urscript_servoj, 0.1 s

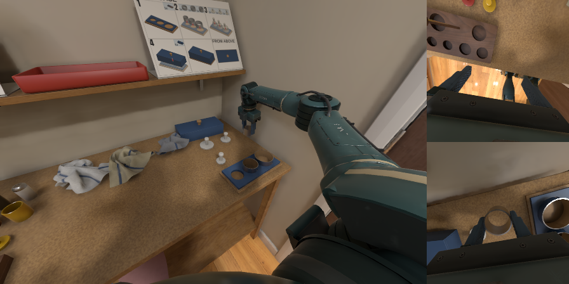R joints 94 51 -101 46 -92 85 -94, 557 -541 140, 1 -17 -99, -100 1 -1, 52. L joints 124 69 -108 113 107 -98 44, 389 319 258, 0 0 -100, 0 -100 0, 110. Torso joints 336. Base. Head -32 36. Camera 104 -46 520, 69 -43 -58, -52 -85 0
servoj([1.6478, 0.8909, -1.7707, 0.8051, -1.6076, 1.4831, -1.6444]) # right
rq_move(134) # right
servoj([2.1668, 1.1982, -1.8876, 1.9782, 1.8601, -1.7096, 0.7666]) # left
rq_move(0) # left
set_torso([0.336])
set_base([0.000, 0.000, 0.0000])
set_head([-0.5514, 0.6202])

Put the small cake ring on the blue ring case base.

servoj([1.6865, 0.9758, -1.7878, 1.0198, -1.6219, 1.5037, -1.5189]) # right
rq_move(141) # right
servoj([2.1660, 1.1990, -1.8881, 1.9788, 1.8591, -1.7085, 0.7663]) # left
set_head([-0.5492, 0.6210])
